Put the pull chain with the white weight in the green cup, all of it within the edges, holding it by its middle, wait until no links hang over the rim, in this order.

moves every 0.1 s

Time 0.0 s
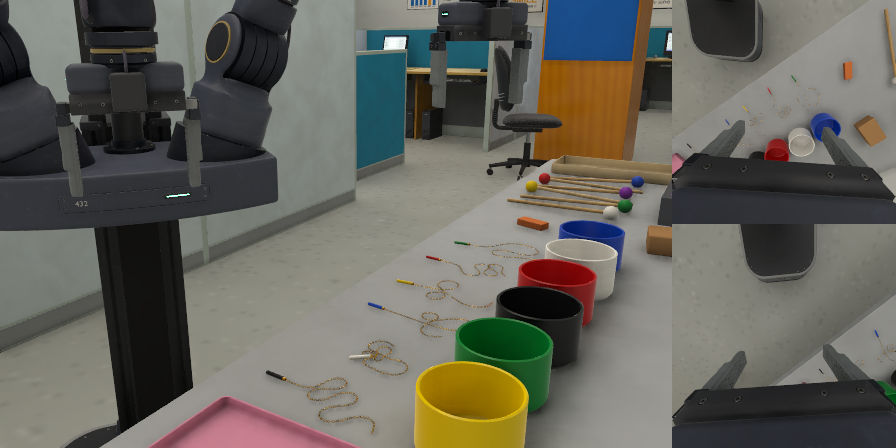C517 R446538414500600500595500533110e392435449 L549523466500600500594500533110e500430518

R499499501 L499499501500500500460
L497500498500499500460
L495501493500498500460
R498500500 L490504483500497500500
L486507473500495500460
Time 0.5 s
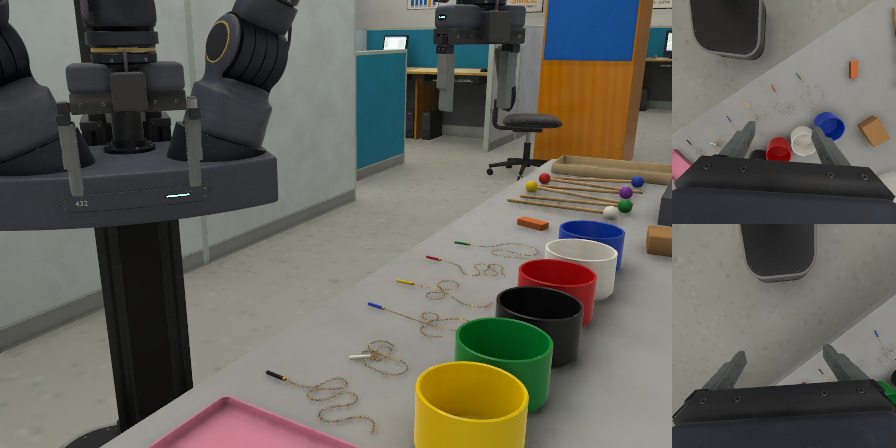C517 R446538414500600500595500533110e392435449 L546524461500600500593500536073e501431516

L481511463500493500460
L478514458500493499460
L476518454499493499460
L476520454499493500500
L476522454500493500500
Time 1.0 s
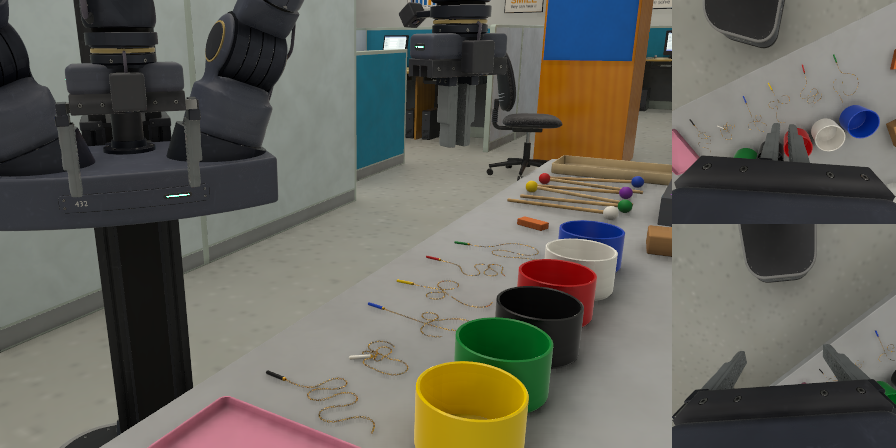C517 R446539414500600500595500533110e392435449 L535534438500600500588500548011e504435501

L475524453500493500500
L476524453499492500500
L476523454499492500500
L476523454499493500500
L477524454499493500500
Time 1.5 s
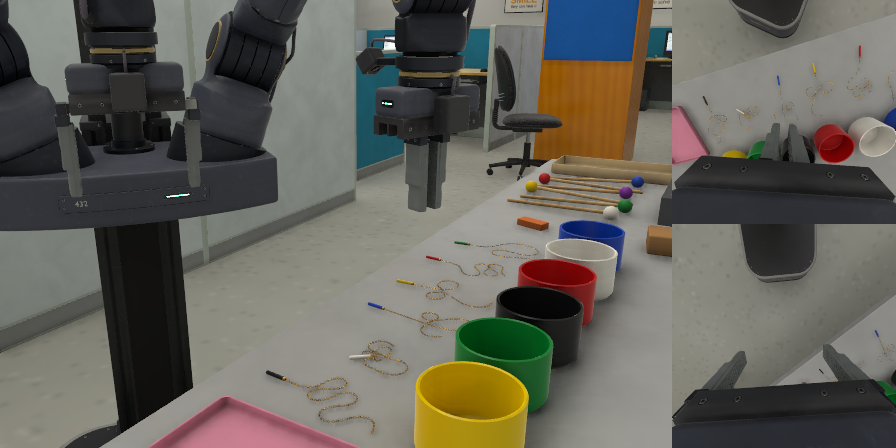C517 R446539414500600500595500533110e392435449 L523547413500600500580500560011e504445479

L477524453499493500500
L476523454500493499500
L477524456500493499500
L481524462499493500500
L486523472499494500500
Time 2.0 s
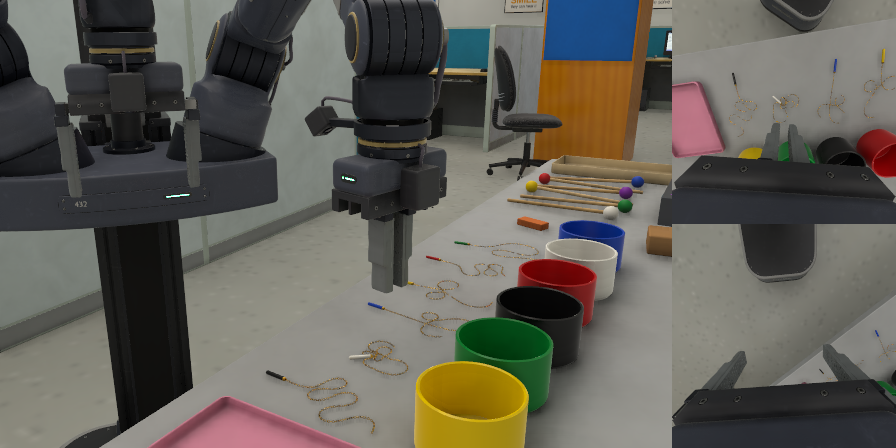C517 R446539414500600500595500533110e392435449 L513559392500600501573499569011e498461459

L490523482499496500500
L495521491
L498518497
L500512500
L500507501
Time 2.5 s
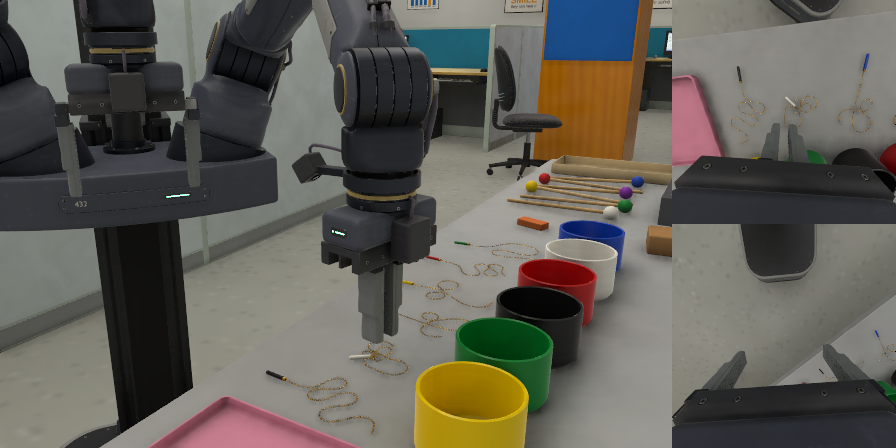C517 R446539414500600500595500533110e392435449 L510570387500600500570500571011e496470453

L499503501
hold
hold
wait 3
L499498502
hold
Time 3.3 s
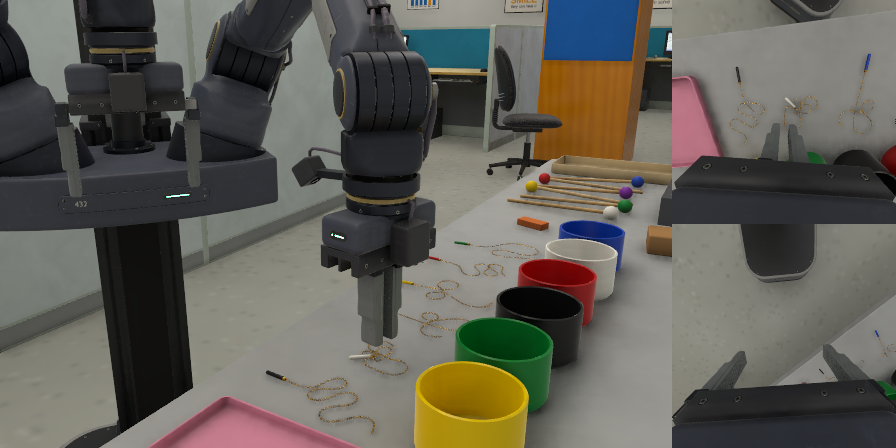C517 R446539414500600500595500533110e392435449 L510570387500600500570500571011e496470453

hold
hold
L500504501500499500500
L500510501
L500515501
L500517501
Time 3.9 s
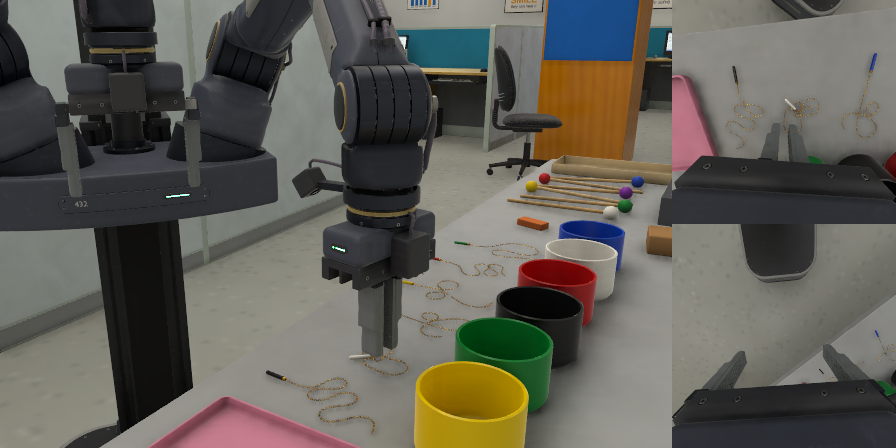C517 R446539414500600500595500533110e392435449 L510574387500600500570500572011e496472452

L500514502
L500511501
L500507501
L499504501
hold
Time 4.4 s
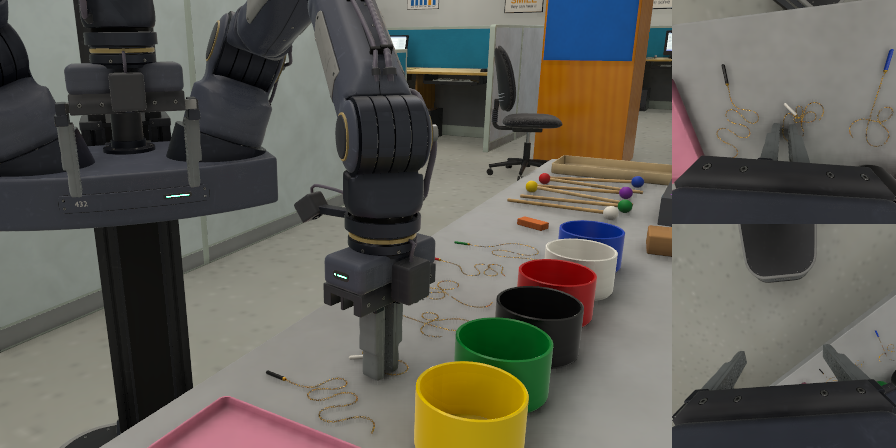C517 R446538414500600500595500533110e392435449 L510579387500600500570500572011e497475450

L499500501500500500488
hold
hold
hold
hold
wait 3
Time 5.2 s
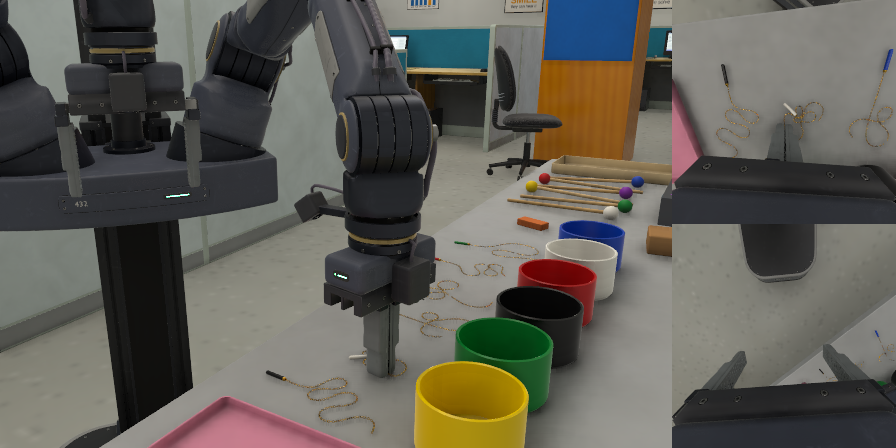C517 R446539414500600500595500533110e392435449 L510579387500600500570500572001e497475450

L499496501
L498490502
L498479504
L498470507
L499462508
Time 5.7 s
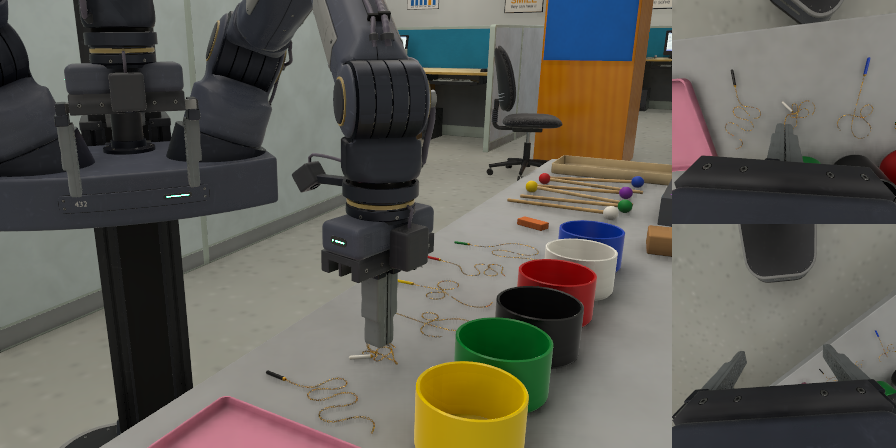C517 R446539414500600500595500533110e392435449 L510570389500600500570500572000e496469453

L498458509
L498456508
L499457507499500499500
L499457505498500499500
L499456503497500498500
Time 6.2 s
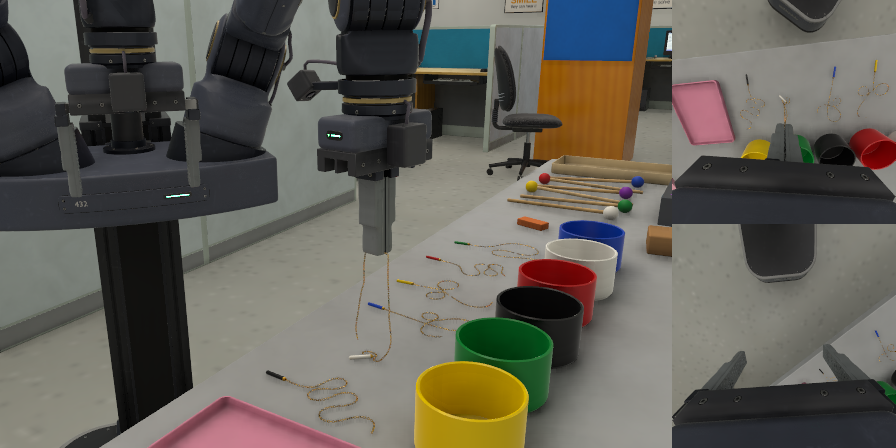C517 R446539414500600500595500533110e392435449 L509547392501600498570501572000e495455462

L499456501496500498500
L500455500495500497500
L504457499496500497500
L508457496495500497500
L515463492495500498500
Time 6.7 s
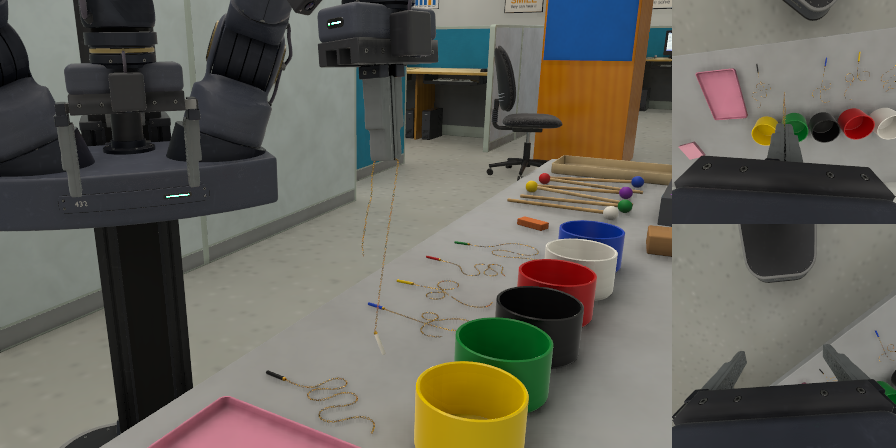C517 R446539414500600500595500533110e392435449 L512525391506599489570504572000e492445471

L522470489495500498500
L530481485496500497500
L536489483496500497500
L536494483495500497500
L533497485495500498500
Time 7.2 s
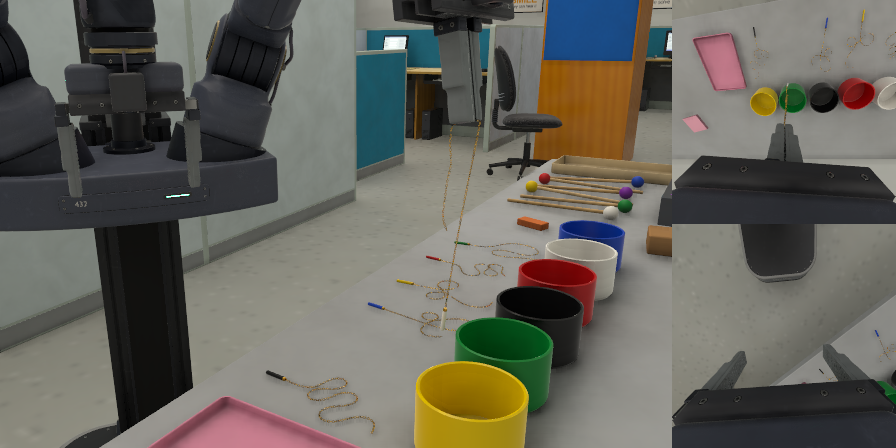C517 R446539414500600500595500533110e392435449 L529517382510598481570507571000e497450468

L526499488
L520500491498500499500
L512499494
L507498497
L502499499
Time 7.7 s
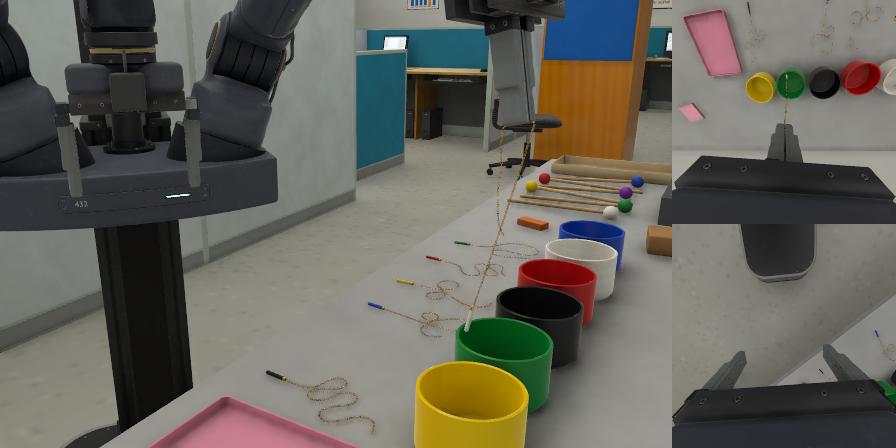C517 R446539414500600500595500533110e392435449 L537517378511597479570508571000e500457463

hold
hold
hold
hold
hold
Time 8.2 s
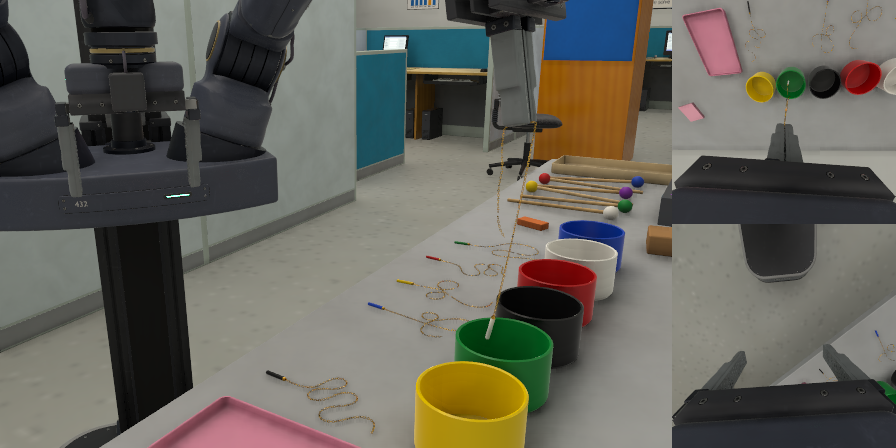C517 R446539414500600500595500533110e392435449 L537517378511597478570508571000e500457463

hold
hold
hold
hold
hold
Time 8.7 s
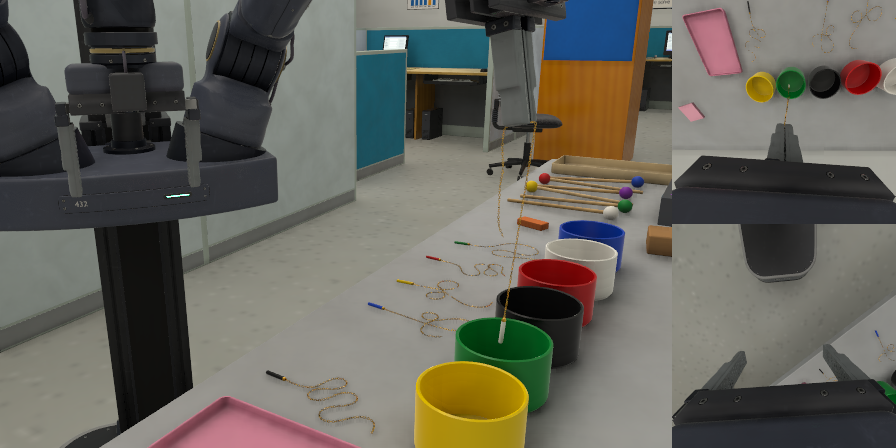C517 R446539414500600500595500533110e392435449 L537517378511597478570508571000e500457463

hold
hold
hold
hold
hold
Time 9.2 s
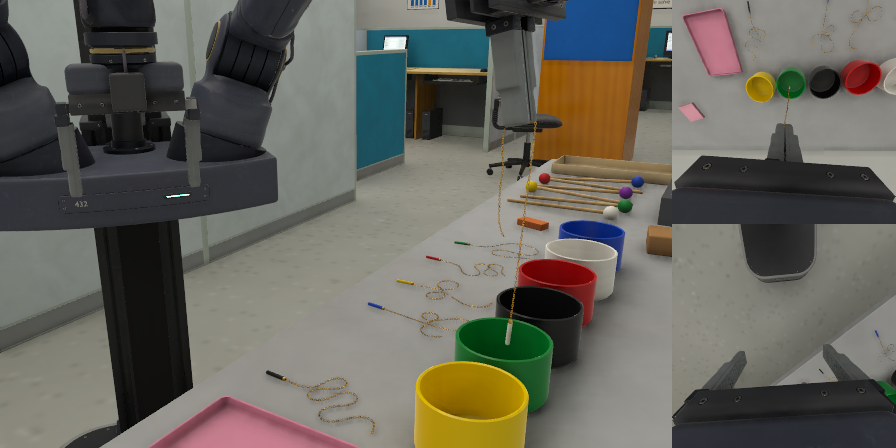C517 R446539414500600500595500533110e392435449 L537517378511597478570508571000e500457463

hold
hold
hold
hold
hold
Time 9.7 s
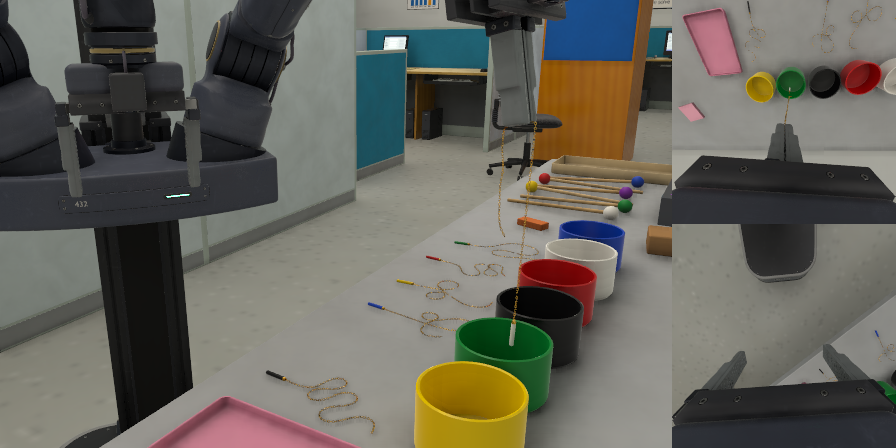C517 R446539414500600500595500533110e392435449 L537517378511597478570508571000e500457463

hold
hold
hold
hold
hold
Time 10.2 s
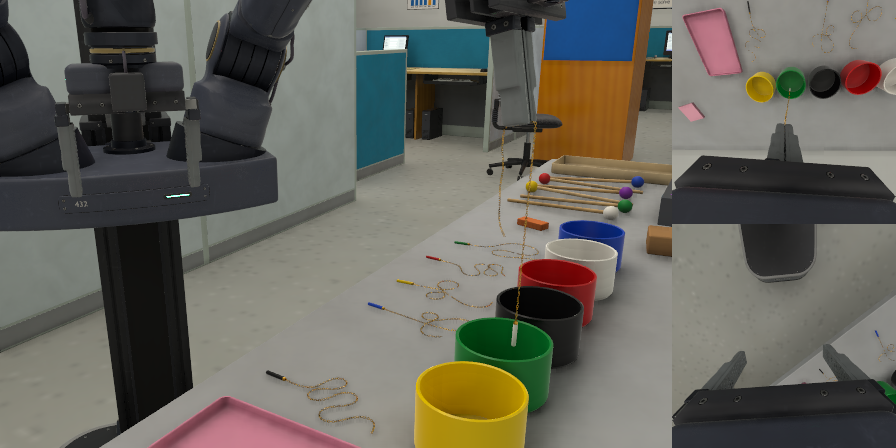C517 R446539414500600500595500533110e392435449 L537517378511597478570508571000e500457463

hold
hold
hold
hold
hold
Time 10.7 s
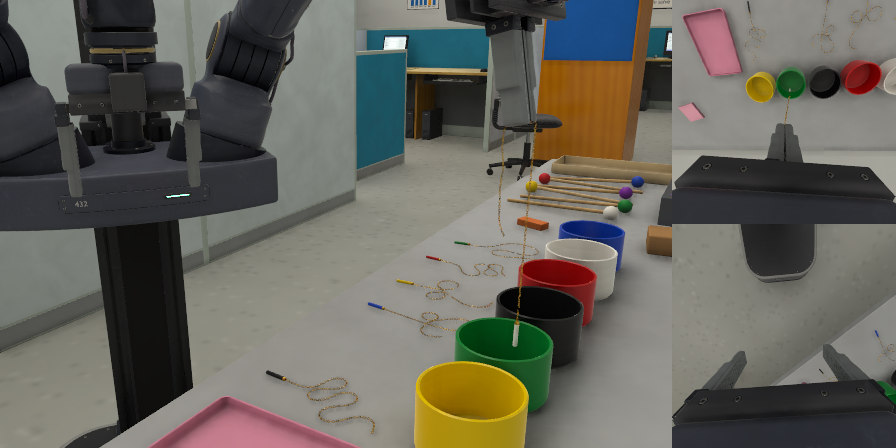C517 R446539414500600500595500533110e392435449 L537517378511597478570508571000e500457463

hold
hold
hold
hold
hold
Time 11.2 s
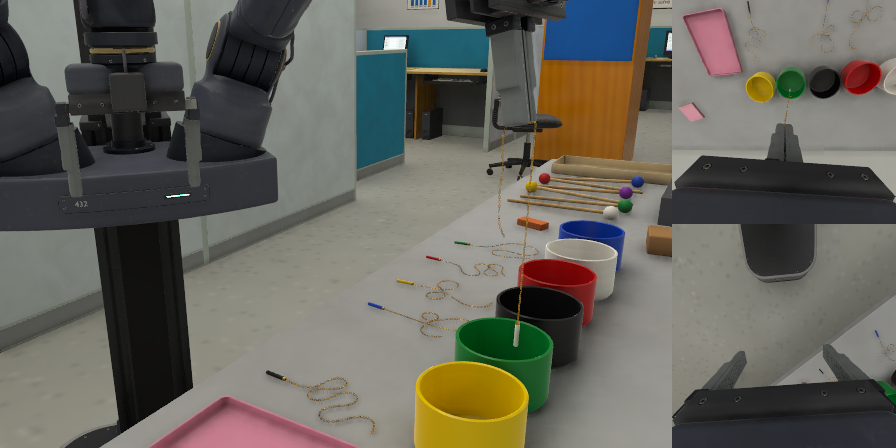C517 R446539414500600500595500533110e392435449 L537517378511597478570508571000e500457463

hold
hold
hold
hold
hold
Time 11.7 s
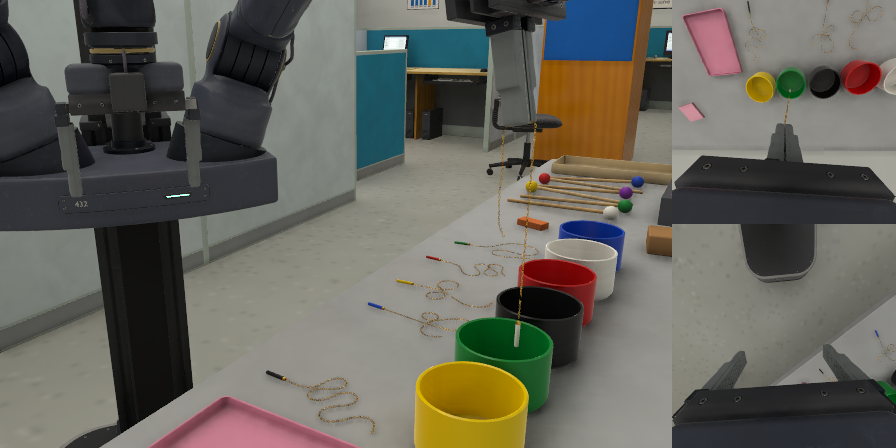C517 R446539414500600500595500533110e392435449 L537517378511597478570508571000e500457463

hold
hold
hold
hold
hold
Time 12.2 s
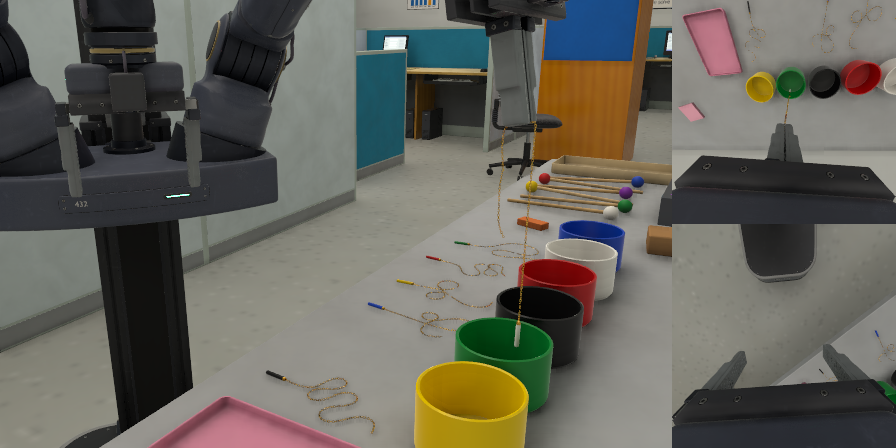C517 R446539414500600500595500533110e392435449 L537517378511597478570508571000e500457463

hold
hold
hold
hold
hold
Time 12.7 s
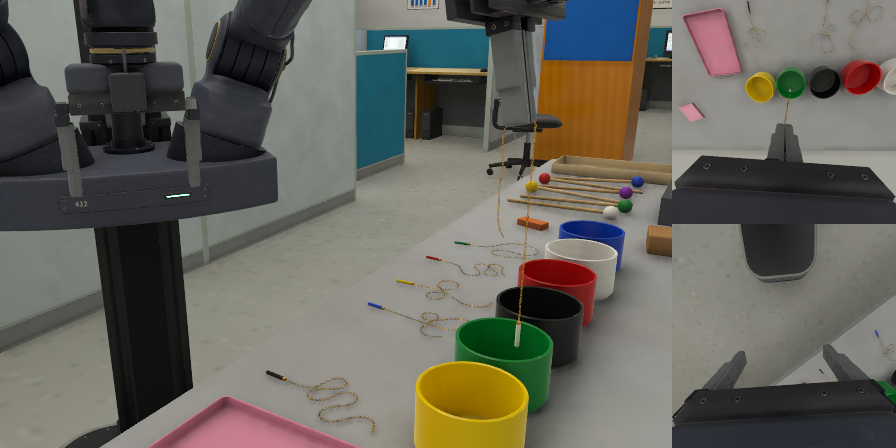C517 R446539414500600500595500533110e392435449 L537517378511597478570508571000e500457463

hold
hold
hold
hold
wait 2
L499498501
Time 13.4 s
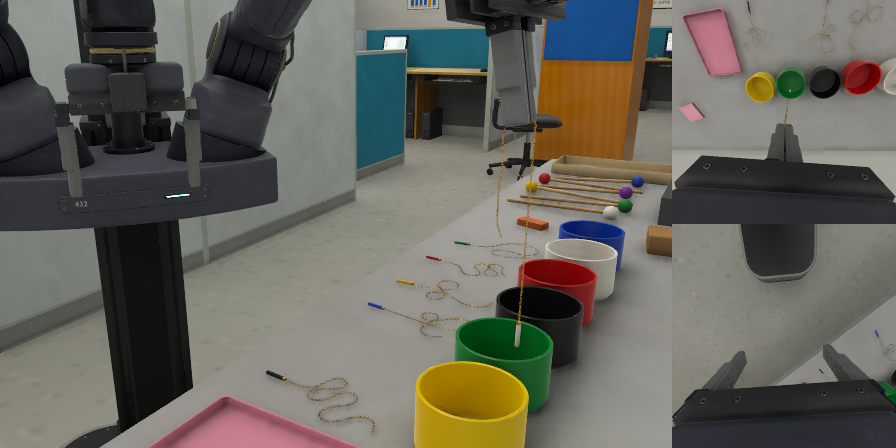C517 R446539414500600500595500533110e392435449 L537517378511597478570508571000e500457463

L497494503
L494489506
L489486510500501499500
L484486514501502500500
L478489519502504500500
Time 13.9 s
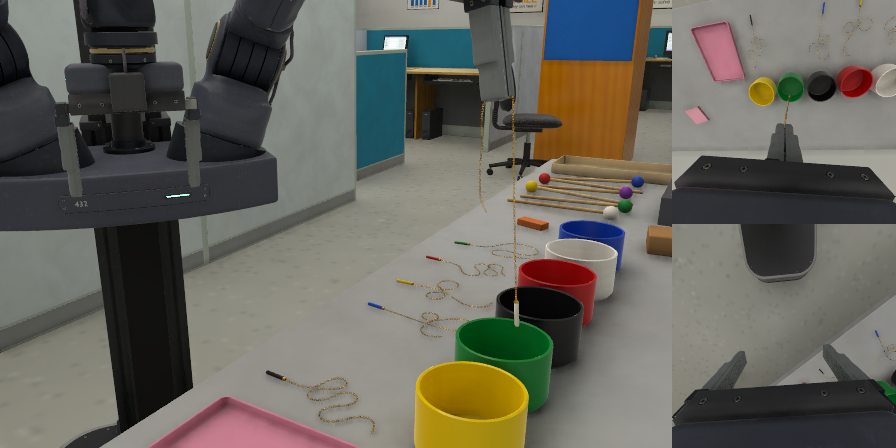C517 R446539414500600500595500533110e392435449 L532512382511597479571507570000e498452467

L474492523503506500500
L472496525503507501500
L472498525504508501500
L474499523504508501500
L476499520504508501500
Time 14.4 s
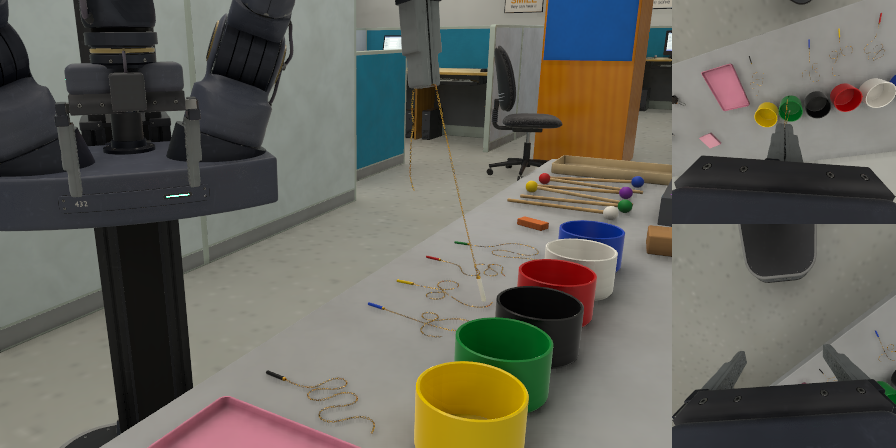C517 R446539414500600500595500533110e392435449 L519511395507598483580504559000e495440479

L482501516504508501500
L486504513504508501500
L490508509504508501500
L493513506504508501500
L496521503504508501500
